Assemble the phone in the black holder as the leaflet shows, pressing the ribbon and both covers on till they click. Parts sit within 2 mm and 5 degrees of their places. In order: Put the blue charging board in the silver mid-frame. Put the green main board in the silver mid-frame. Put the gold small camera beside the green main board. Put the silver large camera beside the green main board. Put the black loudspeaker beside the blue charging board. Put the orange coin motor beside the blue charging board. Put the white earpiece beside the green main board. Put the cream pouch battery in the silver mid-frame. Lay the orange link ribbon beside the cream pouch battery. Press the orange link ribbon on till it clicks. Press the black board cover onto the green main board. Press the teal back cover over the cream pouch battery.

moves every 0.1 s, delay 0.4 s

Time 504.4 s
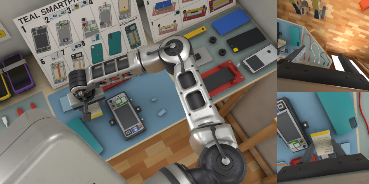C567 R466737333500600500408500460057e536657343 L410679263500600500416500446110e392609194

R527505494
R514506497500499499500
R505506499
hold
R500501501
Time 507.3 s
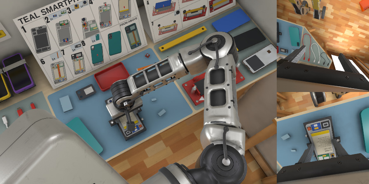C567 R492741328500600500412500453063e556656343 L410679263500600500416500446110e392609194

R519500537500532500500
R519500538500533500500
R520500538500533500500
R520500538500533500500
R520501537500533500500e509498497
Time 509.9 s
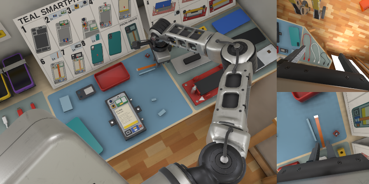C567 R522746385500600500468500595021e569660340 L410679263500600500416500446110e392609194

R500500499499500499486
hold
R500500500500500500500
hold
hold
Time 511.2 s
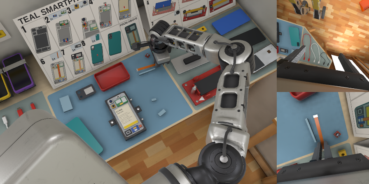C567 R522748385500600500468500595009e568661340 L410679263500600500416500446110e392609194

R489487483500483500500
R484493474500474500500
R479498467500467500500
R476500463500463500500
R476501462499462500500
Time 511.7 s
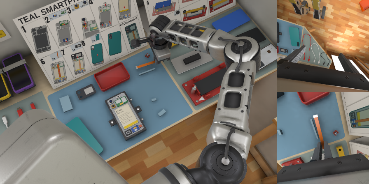C567 R521739383500600500463500593009e571656339 L410679263500600500416500446110e392609194

R476500463499462500500e492497503
R476500463500462500500e489497504
R475500463500462500500e485497505
R476500462499463500500
R476500462500463500500
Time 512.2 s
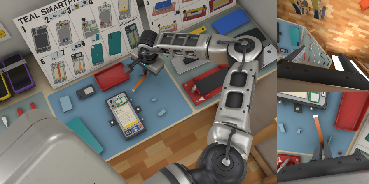C567 R509738364500600500413500550009e570655340 L410679263500600500416500446110e392609194

R477501463500464500500
R480503468499468500500
R484504476499475500500
R491505485500485500500
R496504493500494500500
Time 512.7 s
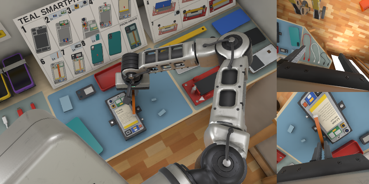C567 R497738346500600500401500489009e563654342 L410679263500600500416500446110e392609194

R499503498
hold
R500500500500500500500
hold
hold
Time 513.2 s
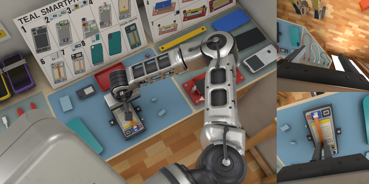C567 R490740335500600500412500452009e555656343 L410679263500600500416500446110e392609194

R500502501
R500505501
R500505500
R500504500
hold
hold
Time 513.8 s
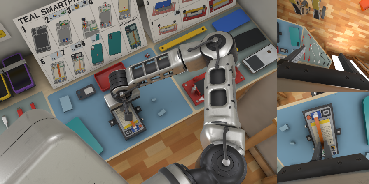C567 R490740335500600500412500452009e555656343 L410679263500600500416500446110e392609194

R500500500500500500506
hold
hold
hold
hold
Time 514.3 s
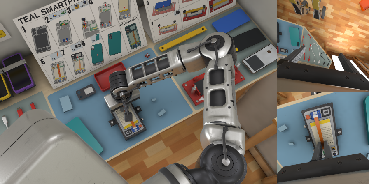C567 R490742335500600500412500452010e555657343 L410679263500600500416500446110e392609194

R500497500
R501494498
R507494487
R512497477
R510499482
R504500493
R501501499
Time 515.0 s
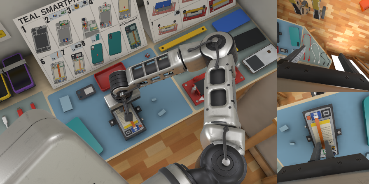C567 R490740334500600500412500452015e555656343 L410679263500600500416500446110e392609194

R500501500500500500485
hold
R500500500
hold
hold
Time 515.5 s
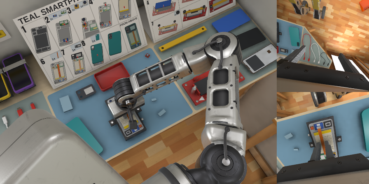C567 R493740328500600500412500452010e558656343 L410679263500600500416500446110e392609194

R500502500
R500505500
R500507500
R500507500
R500508500
R500509500
R500509500
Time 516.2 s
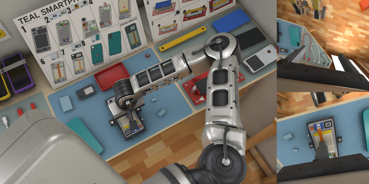C567 R493741328500600500412500452000e558657343 L410679263500600500416500446110e392609194

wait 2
R500503500
R500498501
R497492502
R492487505500500500540e495489502
R481490511500500500540
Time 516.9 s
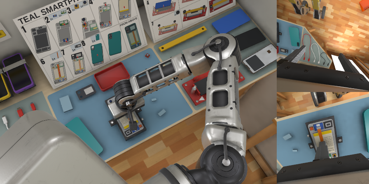C567 R493741328500600500412500452000e558657343 L410679262500600500416500446110e392609194

R472496517500500500540
R465499521500500500540
R462500523500500500540
R460500524
R460500524
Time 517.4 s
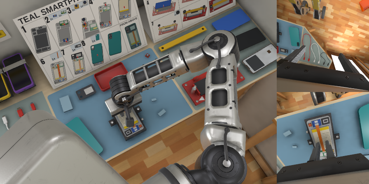C567 R490738331500600500412500452033e555655343 L410679262500600500416500446110e392609194

R460500524
R461501524
R466503521
R472506517
R482508511
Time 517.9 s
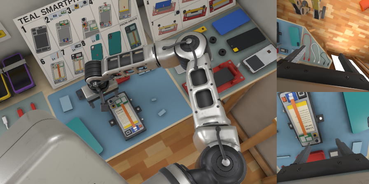C567 R470738343501600500412500452082e537657343 L410679263500600500416500446110e392609194

R491507506
R497505502
hold
hold
hold
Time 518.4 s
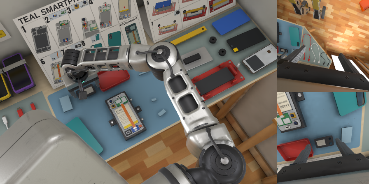C567 R453740353500600499412500452082e519662338 L410679263500600500416500446110e392609194

R500505501
R500510502
R500512501
R500509500
R500507500
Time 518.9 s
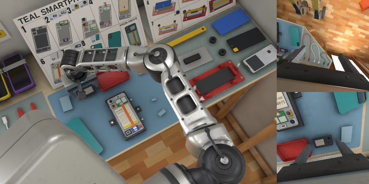C567 R452742353500600500412500452082e519663338 L410679263500600500416500446110e392609194

R500504501
R500502500
hold
R500501500500500500480
hold
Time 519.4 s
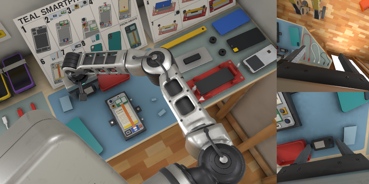C567 R452746354500600500412500452082e518665337 L410679263500600500416500446110e392609194

R500500500
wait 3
R500501500
hold
hold
R500495500
R500489500
R501482500
R504479498
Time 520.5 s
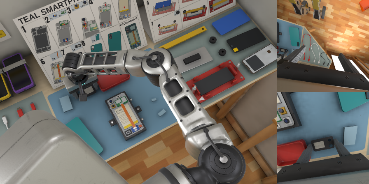C567 R452746354500600500412500452070e518666337 L410679263500600500416500446110e392609194

R513483495
R524490492
R534496488
R540498486
R543500485e540489507
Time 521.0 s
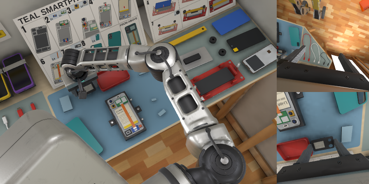C567 R454739353500600500412500452070e520662339 L410679263500600500416500446110e392609194

R542501485e539490504
R537503487
R529505489
R517506493
R507504498
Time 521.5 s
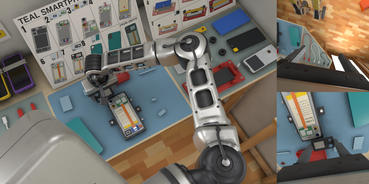C567 R473737346500600500412500452070e539656343 L410679263500600500416500446110e392609194

R502503500
hold
R500500500
hold
R500500500
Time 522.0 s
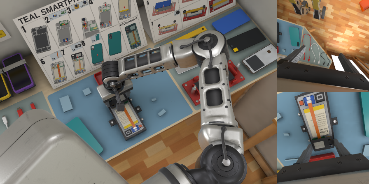C567 R484739343500600500412500452070e550656344 L410679263500600500416500446110e392609194

R500502500
R500504500
R500505500
R500505500
R500506500
R500507500
R500509500
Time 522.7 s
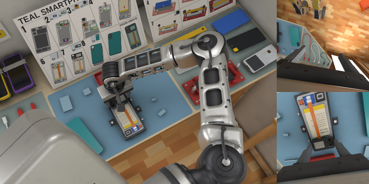C567 R484740343500600500412500452070e550656344 L410679263500600500416500446110e392609194

R500511500
hold
hold
R500505500
R500501500
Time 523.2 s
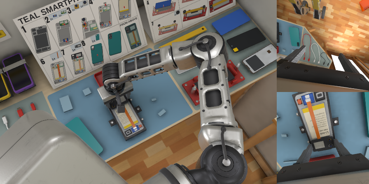C567 R484742342500600500412500452071e549657344 L411679262500600500416500446110e392609194

R500500500
R500500500500499501510
R500500500500499501506
R500499500500500500500
R500495500
R498491499500500500511
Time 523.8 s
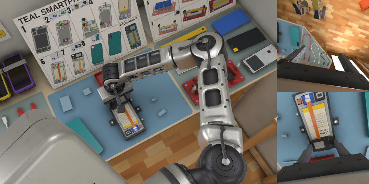C567 R484742342500600500412500453070e549657344 L410679263500600500416500446110e392609194

R494490493500499500500
R487491486500497500500
R477495475500496500500
R470498467500495500500
R466500462500494500500
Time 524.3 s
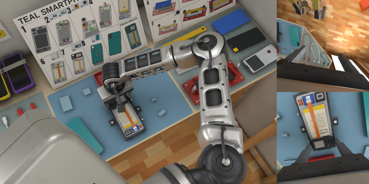C567 R484740342500600500412500452088e550656344 L410679263500600500416500446110e392609194

R465500461500493500500
R464500460500493500500
R465501461500494500500e458503489
R469504465500494500500e461504487
R475507472500495500500e468506487
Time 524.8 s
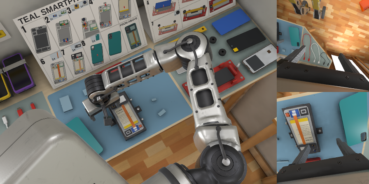C567 R471737328500600500416500445087e537657343 L410679263500600500416500446110e392609194

R484508482
R492507491500499501500
hold
R499501500499499500500
hold
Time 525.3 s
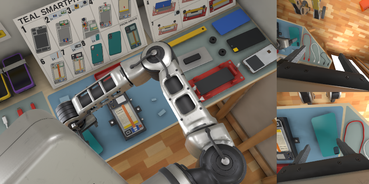C567 R454739309500600501423501436087e516660337 L410679263500600500416500446110e392609194

R500500500500500500500
hold
hold
R500505500
R500510500
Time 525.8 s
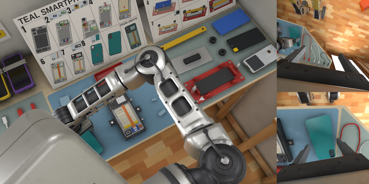C567 R452741307500600500424500435087e513661336 L410679263500600500416500446110e392609194

R501511500500501500500
R500509500
R500507500
R500505500
hold
